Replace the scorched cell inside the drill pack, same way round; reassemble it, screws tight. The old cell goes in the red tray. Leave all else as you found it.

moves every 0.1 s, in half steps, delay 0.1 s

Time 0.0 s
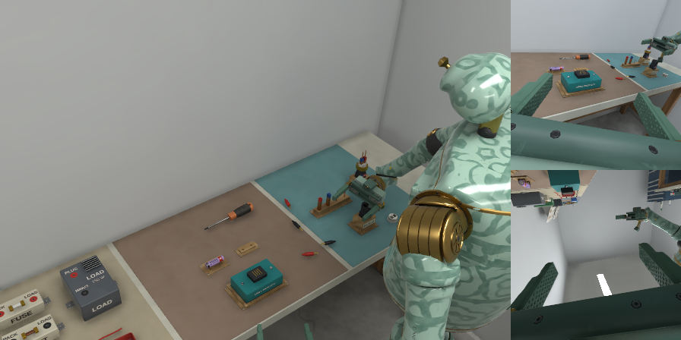C538 R583795588431508428572513432110e645732593 L525794474492506599600506508110e585747403

hold
B500499497
B501498488
B503496476
B505493464
B506491454
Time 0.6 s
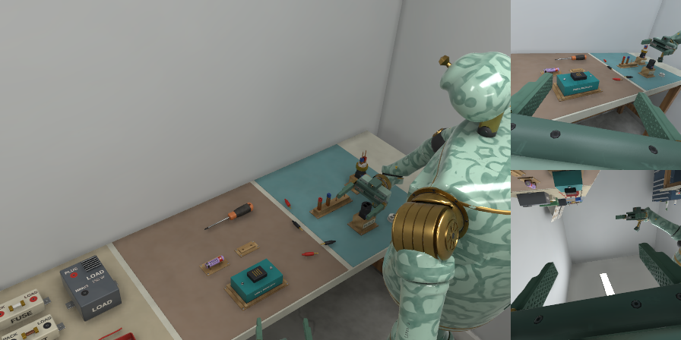C538 R590795592426508433568513428110e652732593 L525794482499506600600506501110e580747408

B506490445
B507488437
B507487431
B508486427
B508486424
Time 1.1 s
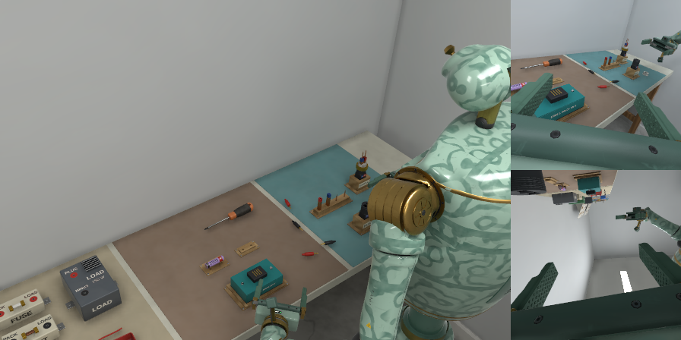C538 R618795605412508453548513413110e679732591 L528794515523506597597506477110e563747429

B508486424
B508486426
B508487430
B507488436
B507489443
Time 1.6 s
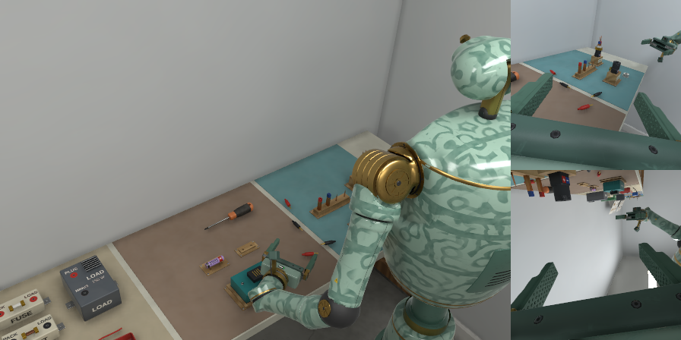C538 R653795611403507479522513403110e707732580 L541794548549506587587506451110e552747456

B506491451
B504493461
B503495473
R499498497 B502497484
hold
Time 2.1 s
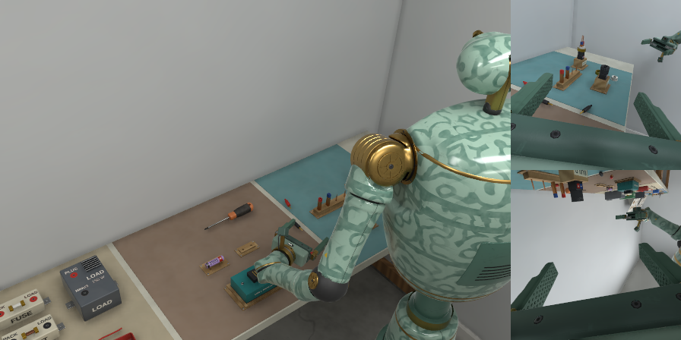C538 R670795610401507492509513401110e719732573 L551794563560506580580506440110e549747470

hold
hold
hold
hold
R497488525491510505460
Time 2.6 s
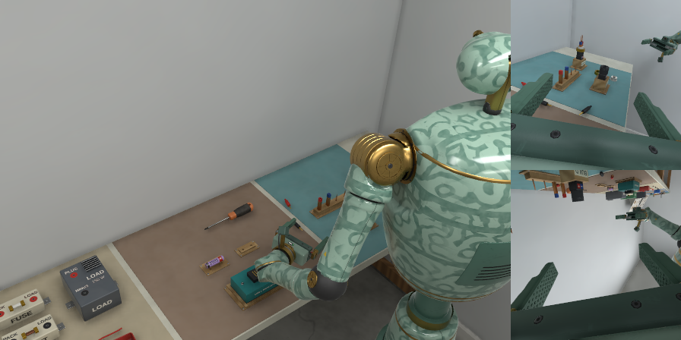C538 R670795610401507492509513401110e720732572 L551794563560506580580506440110e549747470

R491472555482524511460
R486456590469540519460
R489446616457552527477
R501444625452554533500
R512448624449554536500
